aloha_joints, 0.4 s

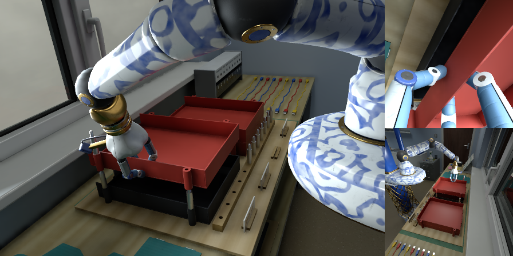R joints -59 70 -58 83 39 60 90, 549 143 131, 1 -37 -93, 1 -93 37, 0, tips 0 -12 145, 5 2 145, -4 2 145. Torso joints 584. Base. Camera 152 642 519, 41 -81 -42, -90 -42 -8
[-1.036, 1.226, -1.009, 1.450, 0.679, 1.053, 1.566, 0.00, 0.000, -0.012, 0.145, 0.005, 0.002, 0.145, -0.004, 0.002, 0.145, 0.584, 0.000, 0.000, 0.000]

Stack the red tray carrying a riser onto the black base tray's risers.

[-1.038, 1.253, -1.007, 1.439, 0.684, 1.048, 1.577, 0.28, 0.000, 0.016, 0.125, -0.028, -0.017, 0.111, 0.030, -0.017, 0.109, 0.585, 0.000, 0.000, 0.000]
